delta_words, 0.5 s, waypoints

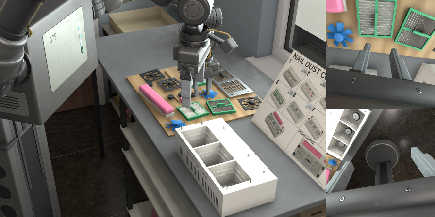R 64 553 943, 0 100 0, -31 0 -95, 110. L 130 870 1461, 0 100 0, 96 0 29, 36. Base. Camera 988, -1 54 84, 100 1 0

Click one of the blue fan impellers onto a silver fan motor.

R right 0 L left 25 down 19 away 202 tipaway 0 B500500500
